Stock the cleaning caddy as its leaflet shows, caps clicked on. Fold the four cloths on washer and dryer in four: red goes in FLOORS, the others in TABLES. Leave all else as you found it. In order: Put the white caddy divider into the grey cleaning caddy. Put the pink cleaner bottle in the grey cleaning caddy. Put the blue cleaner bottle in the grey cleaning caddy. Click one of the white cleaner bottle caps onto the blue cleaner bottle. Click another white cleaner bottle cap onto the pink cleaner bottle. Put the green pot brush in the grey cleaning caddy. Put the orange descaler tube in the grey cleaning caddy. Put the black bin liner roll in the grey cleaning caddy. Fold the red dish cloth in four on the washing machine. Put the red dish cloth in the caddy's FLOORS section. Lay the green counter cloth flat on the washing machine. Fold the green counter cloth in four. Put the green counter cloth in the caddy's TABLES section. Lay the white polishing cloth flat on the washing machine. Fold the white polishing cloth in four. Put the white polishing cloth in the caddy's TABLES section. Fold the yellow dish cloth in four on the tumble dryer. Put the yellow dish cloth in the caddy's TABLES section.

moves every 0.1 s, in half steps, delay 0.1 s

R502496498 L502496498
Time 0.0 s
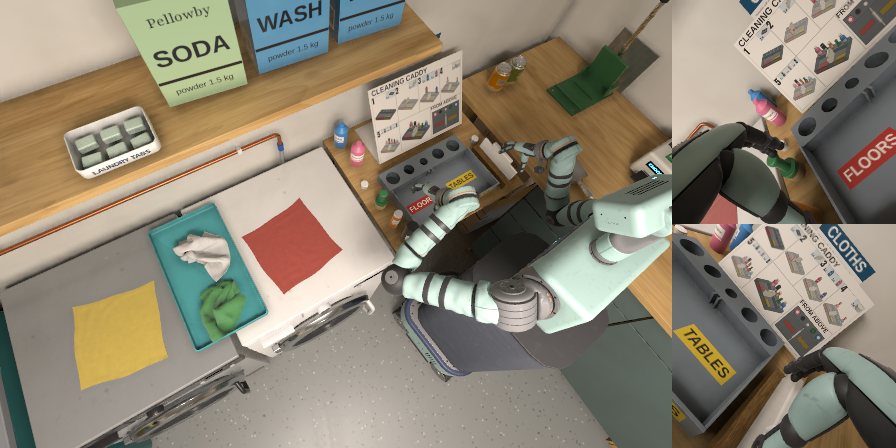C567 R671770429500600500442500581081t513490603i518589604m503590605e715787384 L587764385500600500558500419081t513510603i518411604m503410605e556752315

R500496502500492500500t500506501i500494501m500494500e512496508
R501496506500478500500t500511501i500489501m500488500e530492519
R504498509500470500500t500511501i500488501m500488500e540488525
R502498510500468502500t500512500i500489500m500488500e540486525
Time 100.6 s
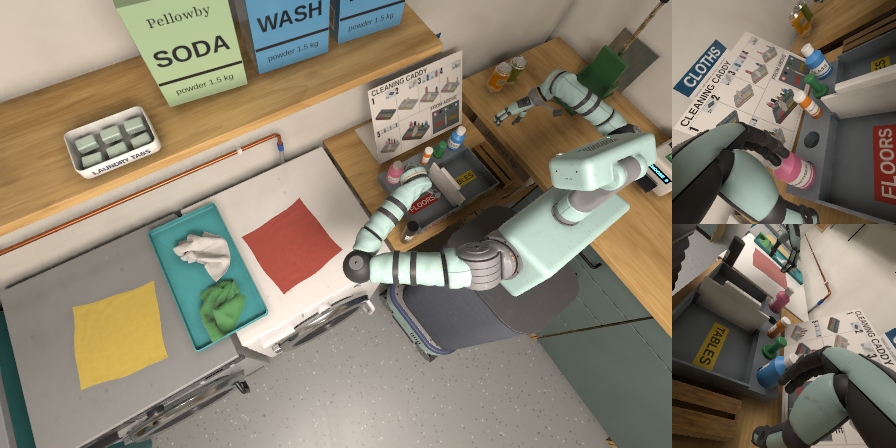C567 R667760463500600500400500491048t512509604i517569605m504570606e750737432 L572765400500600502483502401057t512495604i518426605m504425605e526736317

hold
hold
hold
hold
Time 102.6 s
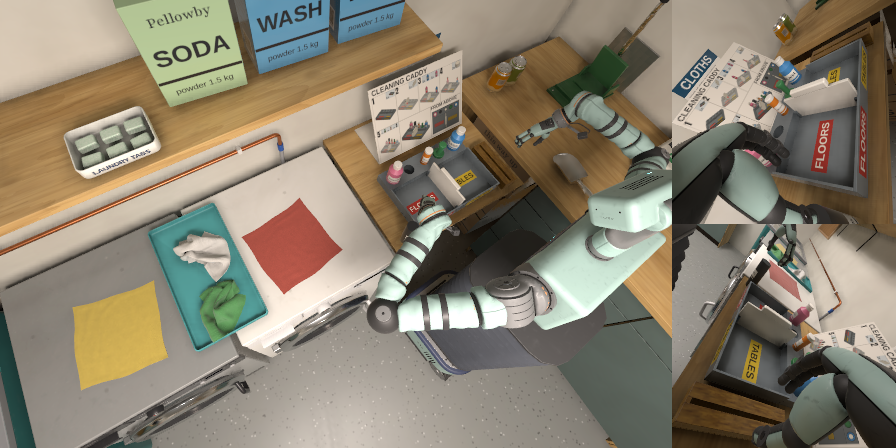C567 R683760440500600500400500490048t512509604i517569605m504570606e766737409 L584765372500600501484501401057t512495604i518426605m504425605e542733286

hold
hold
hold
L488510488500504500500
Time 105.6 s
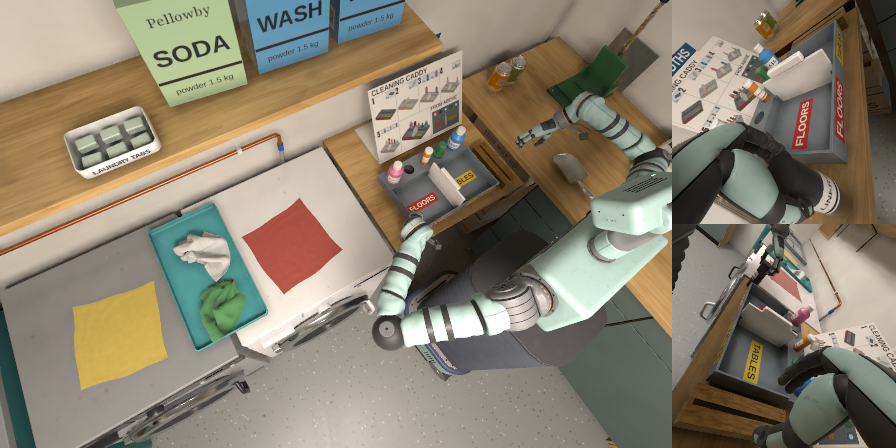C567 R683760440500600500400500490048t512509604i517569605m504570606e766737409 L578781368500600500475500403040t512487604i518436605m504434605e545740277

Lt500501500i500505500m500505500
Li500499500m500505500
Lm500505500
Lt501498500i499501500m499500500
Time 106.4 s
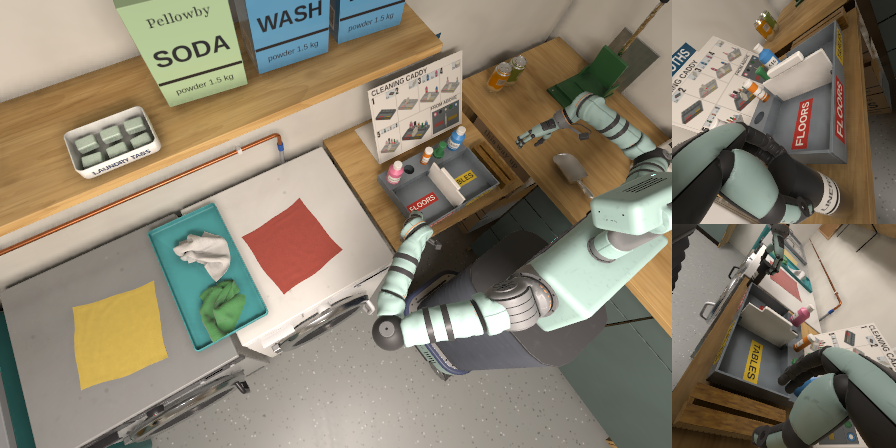C567 R683760440500600500400500490048t512509604i517569605m504570606e766737409 L578781368500600500475500403035t513487604i518439605m504439605e545740277

Lt500491499i500506499
hold
Lt500489499i499507499m500504499
L502494498i499507499
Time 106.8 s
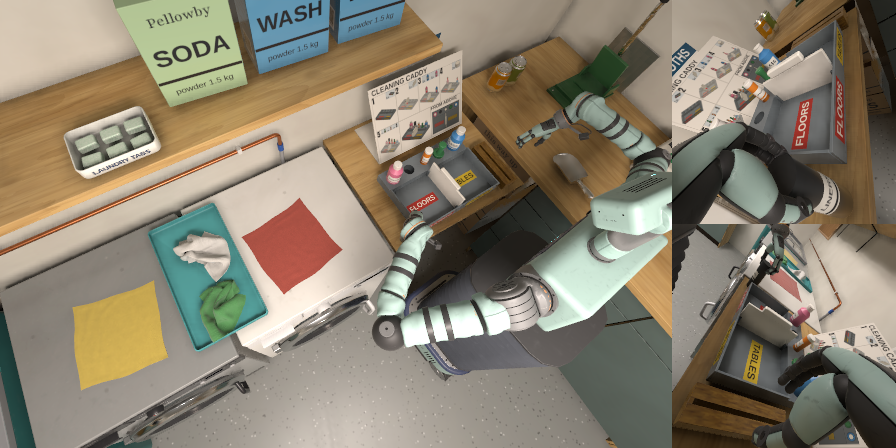C567 R683760440500600500400500490048t512509604i517569605m504570606e766737409 L578781368500600500475500403035t512486604i518439605m503440605e545740277

L502484498
L500474498i500508499
L502470498t501488498
L502466500i500508498m500505499
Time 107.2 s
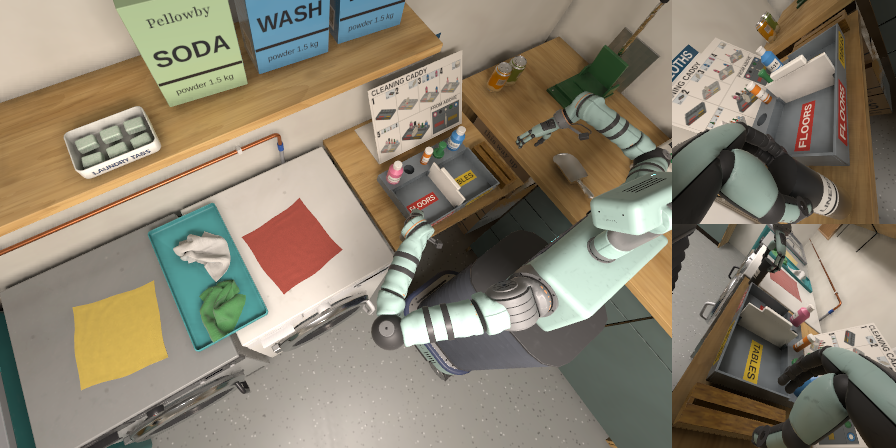C567 R683760440500600500400500490048t512509604i517569605m504570606e766737409 L578778368500600500475500403034t512486605i518439605m503440605e545738277

L500454502t501486498i499509498
L501444504
L501438506t501486497
L502442512i500509498
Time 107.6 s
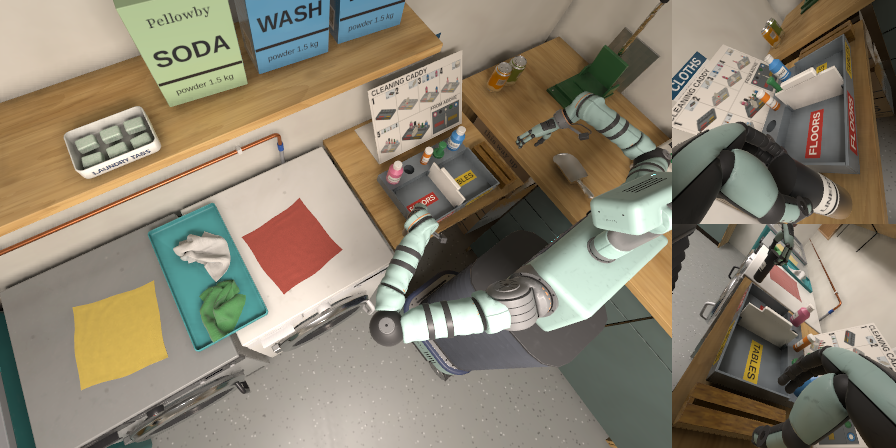C567 R683760440500600500400500490048t512509604i517569605m504570606e766737409 L578768369500600500475500403034t512486605i517440605m503440605e543732279

L514464538500496500500e494504554
L523486567502494500500
L526494581502494500500
L528496580500492500500
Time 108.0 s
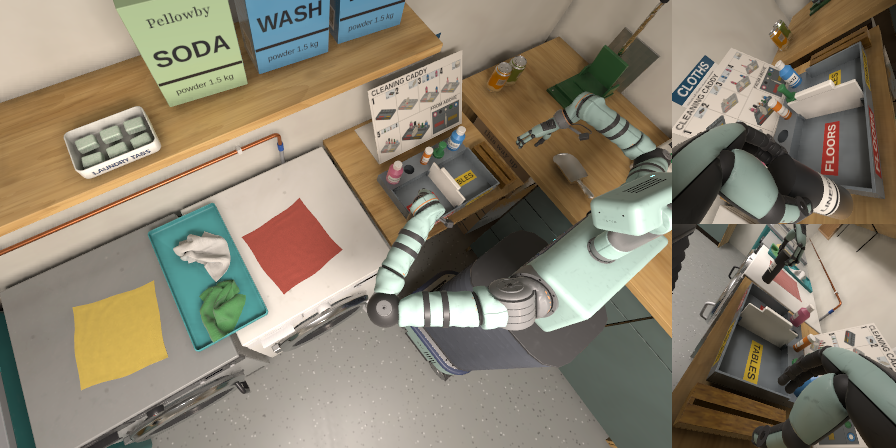C567 R683760440500600500400500490048t512509604i517569605m504570606e766737409 L581762379500600500478500403034t512486604i518440605m503440605e542731290

L529498578500492500500
L529496578502492502500
L527496578502492502500
L527496578502492500500
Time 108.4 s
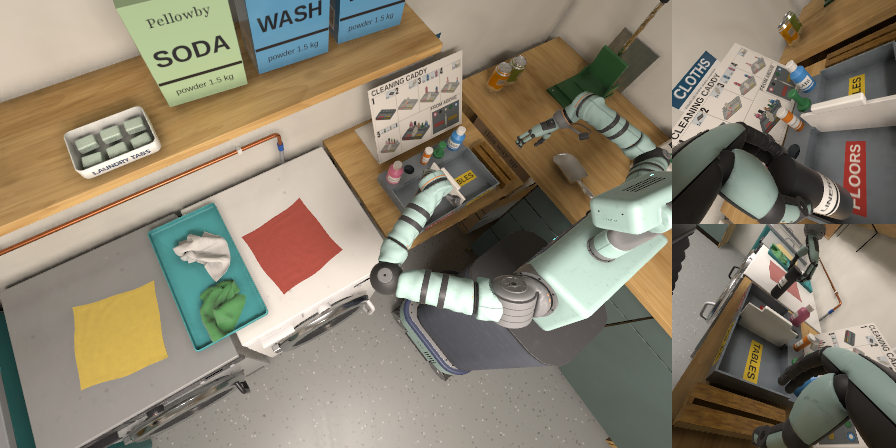C567 R683760440500600500400500490048t512509604i517569605m504570606e766737409 L587761398500600499483499401034t512486604i518440605m503440605e545734311

L527496578502492500500
L524498579502492500500
L505502578502490500500
L486506576502486502500
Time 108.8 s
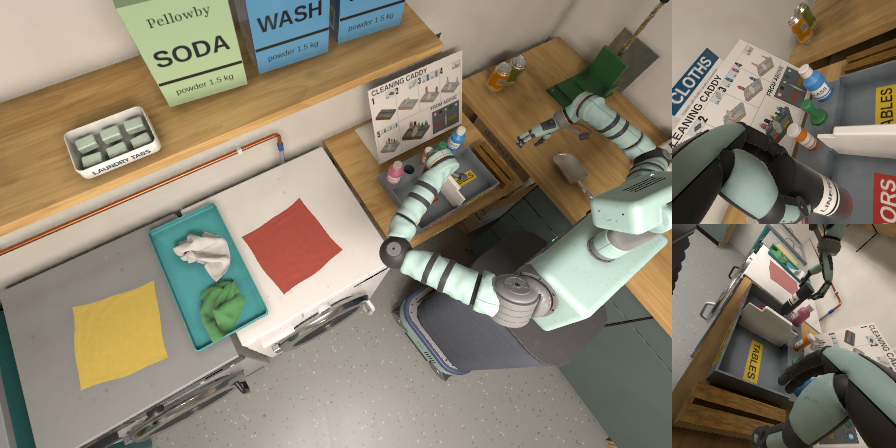C567 R684760440500600500400500490048t512509604i517569605m504570606e766737409 L592761416500600499489499401034t512486604i518440605m503440605e552733328

L476508574502484502500
L475510570502484502500
L479514549
L483518526
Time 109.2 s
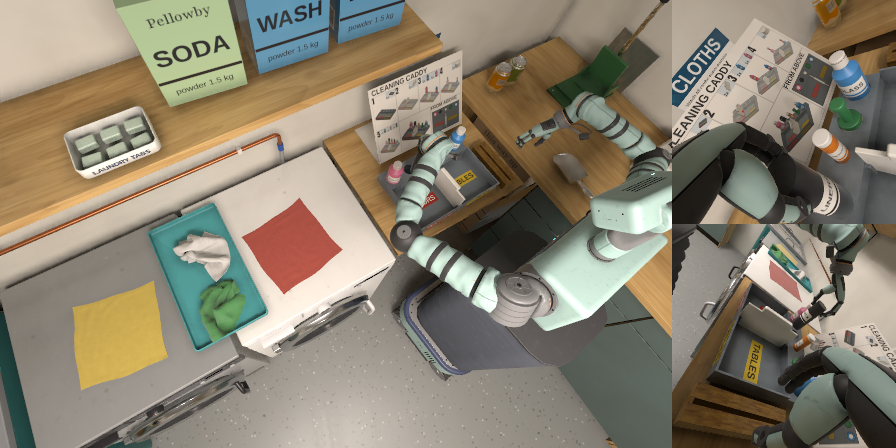C567 R684760440500600500400500490048t512509604i517569605m504570606e766737409 L588764432500600499500499400034t512486604i518440605m503440605e560733340

L485520515
L486518513
L491510506
L498502500
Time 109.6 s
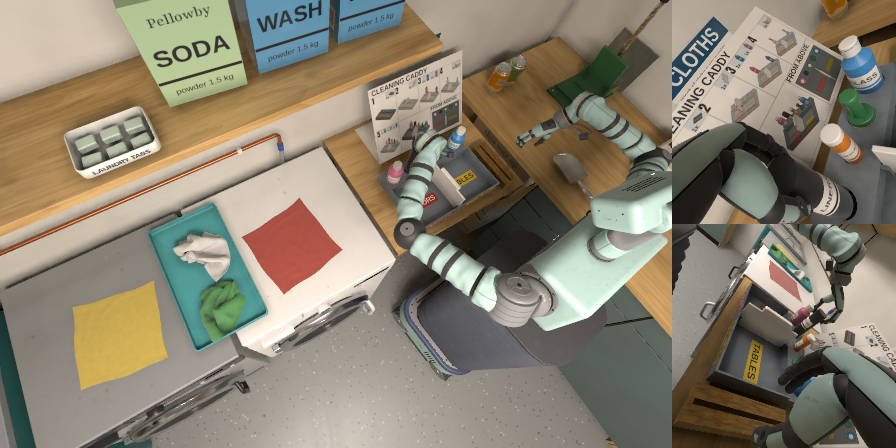C567 R684760440500600500400500490048t512509604i517569605m504570606e766737409 L585769436500600499500499400034t512486604i518440605m503440605e563734343

hold
hold
Lt500486498m501505499
hold
hold
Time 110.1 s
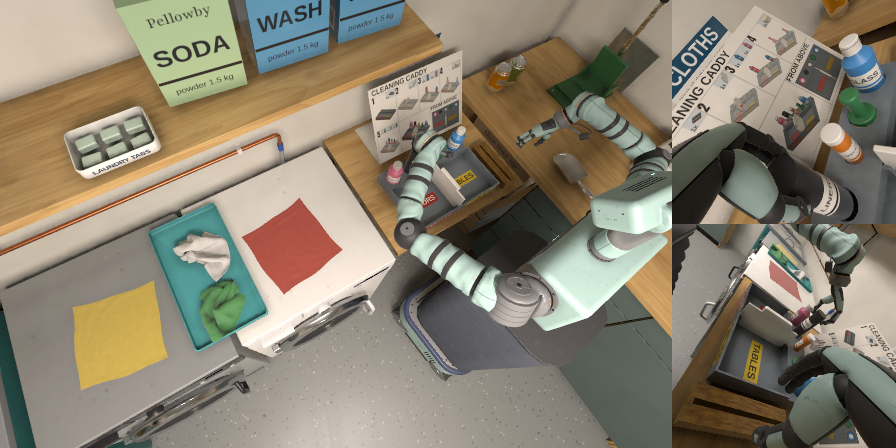C567 R684760440500600500400500490048t512509604i517569605m504570606e766737409 L585769436499600500500500400034t512486604i518440605m503440605e563735343

L499496496
hold
L499496496
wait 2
L499498496502500500500
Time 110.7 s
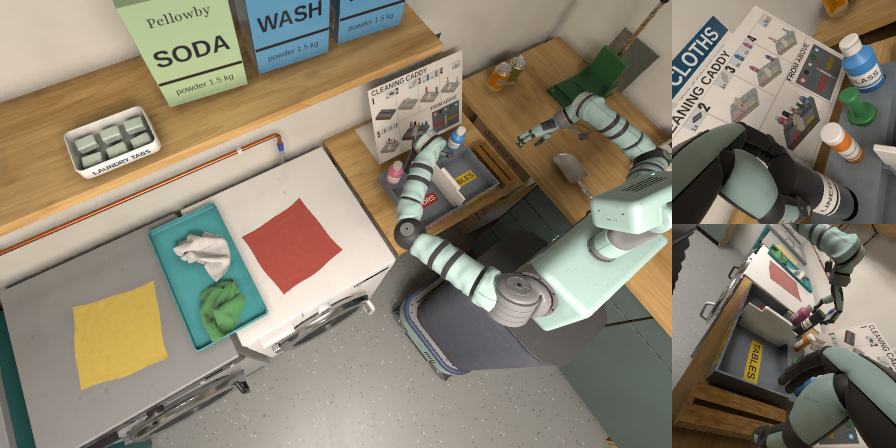C567 R684760440500600500400500490048t512509604i517569605m504570606e766737409 L585769436499600500500500400034t511486604i518440605m504440606e563735343

L499500494
L499502494502500498500
L499504494
L499504496
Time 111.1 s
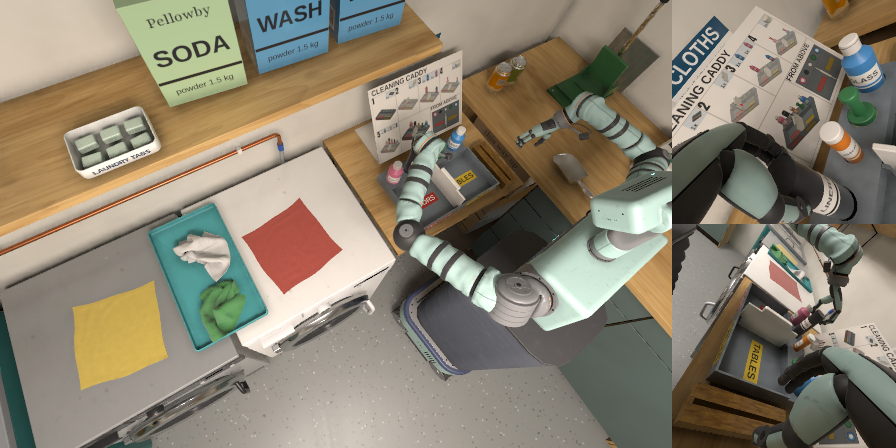C567 R684760440500600500400500490048t512509604i517569605m504570606e766737409 L585770436500600501500501400034t511486604i518440605m504440606e563735342

L499506496
L501508496
L502506498
L500506498
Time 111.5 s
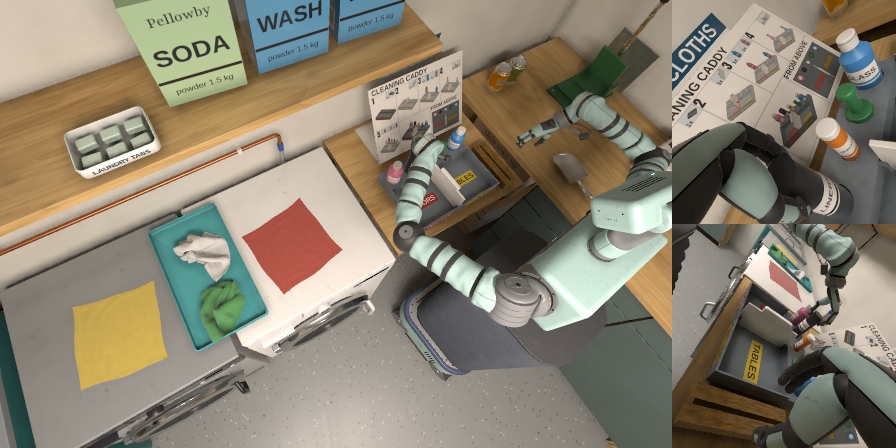C567 R684760440500600500400500490048t512509604i517569605m504570606e766737409 L585772436501600501500501400034t511486604i518440605m504440606e563737341

L499506496t502486498i499509498m500505498
L499502496
hold
hold
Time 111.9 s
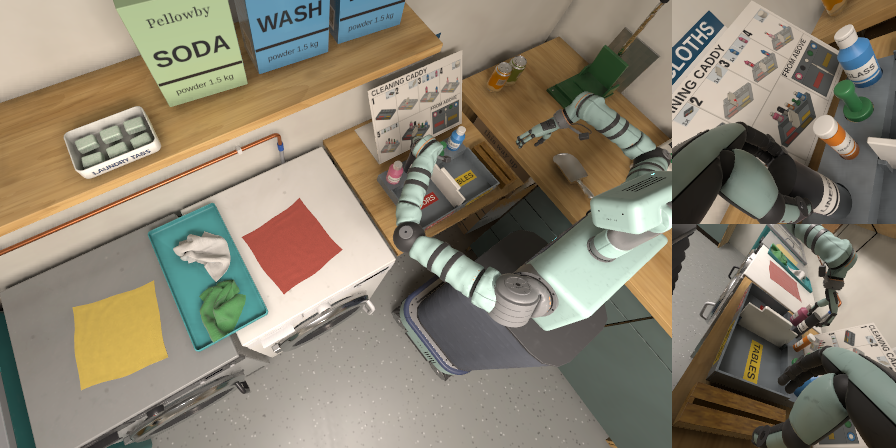C567 R684760440500600500400500490048t512509604i517569605m504570606e766737409 L585774436501600501500501400034t512486604i518440605m504440605e563738341

L502504498
L502510498
L499510496
L499510496
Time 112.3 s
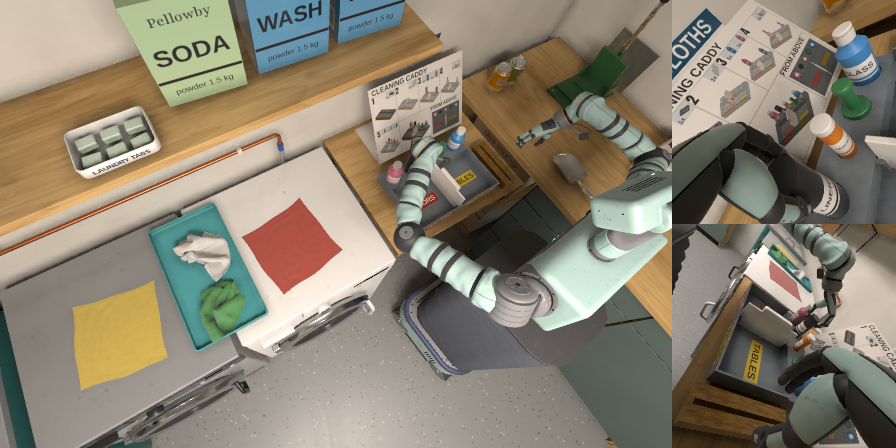C567 R684760440500600500400500490048t512509604i517569605m504570606e766737409 L585776436501600501500501400034t512486604i518440605m504440605e563738341

L499512496
L500510498
L500508498
L499508496
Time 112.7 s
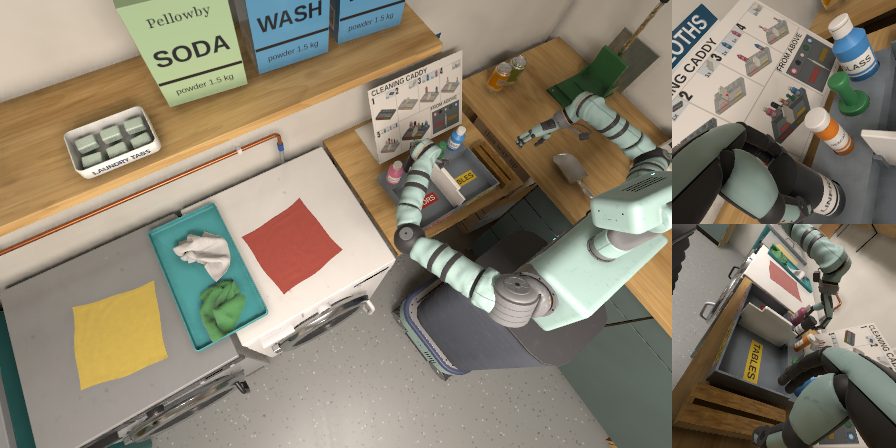C567 R684760440500600500400500490048t512509604i517569605m504570606e766737409 L585779436501600501500501400034t512486604i518440605m504440605e564740341

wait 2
Lt501489498i499507498m500504499
L500500498t500496500i500502500m500501500
Lt500501500i500499500m500499500
Lt500501500i500499500
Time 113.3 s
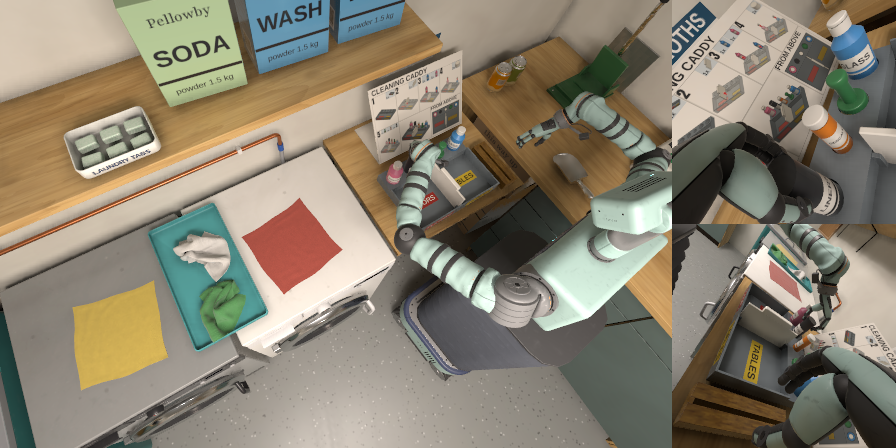C567 R684760440500600500400500490048t512509604i517569605m504570606e766737409 L585780436501600501500501400034t512487604i517439605m503440605e564741341

Lt500502500i500498500m500498500
Lt500502500i500498500m500497500
Lt500505500i500493500m500492500
Lt501510500i500488500m500488500
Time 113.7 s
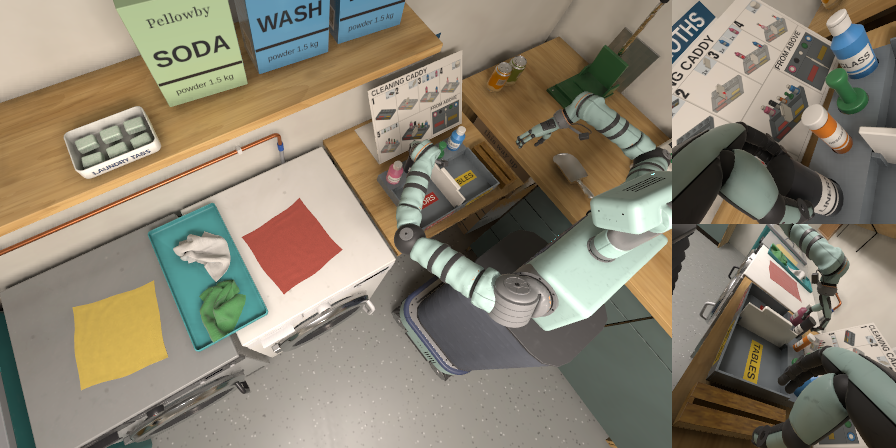C567 R684760440500600500400500490048t512509604i517569605m504570606e766737409 L585780436501600501500501400039t512489605i517437605m503438605e564741341

Lt501507500
Lt501504500
hold
hold
